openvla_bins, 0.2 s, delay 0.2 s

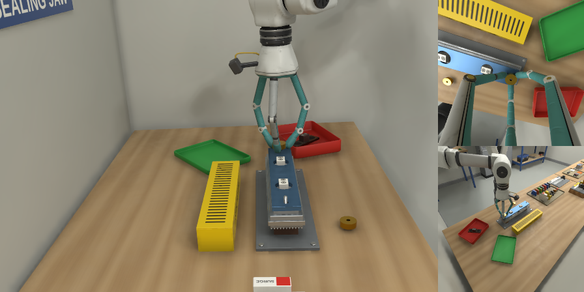R 122 -4 954, 7 93 36, 28 -36 89, 22, tips 0 -17 199, 15 10 199, -15 8 199. Base. Camera 429, -7 -93 -36

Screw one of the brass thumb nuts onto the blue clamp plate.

128 128 128 127 128 128 10 128 128 128 128 128 128 128 128 128 128 128 128
